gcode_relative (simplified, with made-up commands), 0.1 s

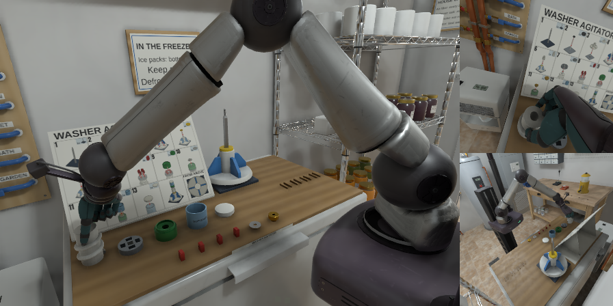R 559 405 90, 15 31 -94, 91 -42 0, 26, tips 15 16 124, 15 71 125, 7 44 74, -10 40 66, -21 39 59. Base. Camera -32 487 432, 71 -63 -33, -67 -74 -4

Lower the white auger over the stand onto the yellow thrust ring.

G91 G1 X0.0 Y0.0 Z0.0 A0.0 B0.0 C0.0 S9.2
M100 (thumb) 0.0 4.1 -1.1
M100 (index) 0.5 -4.0 -1.2
